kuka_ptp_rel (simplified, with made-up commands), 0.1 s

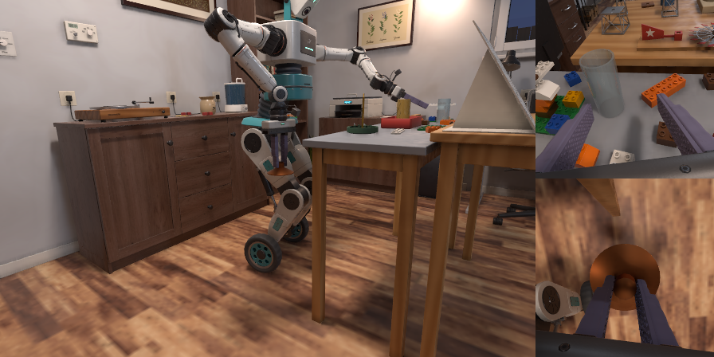R joints 52 96 -110 124 -130 43 -109, 188 -426 640, 1 -1 -100, -42 -91 0, 29. L joints 90 48 -123 103 5 -53 -69, 650 276 830, 88 8 -47, 8 -100 -1, 86. Torso joints 302. Base. Camera 701 -1481 872, -46 85 -24, 88 47 -3

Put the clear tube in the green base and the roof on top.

R: PTP_REL {A1 2.42, A2 4.86, A3 2.26, A4 2.24, A5 5.41, A6 3.03, A7 -5.97}
R: GRIP(19.7)
L: PTP_REL {A1 -0.42, A2 -0.16, A3 -0.27, A4 -1.55, A5 -0.46, A6 0.64, A7 1.03}
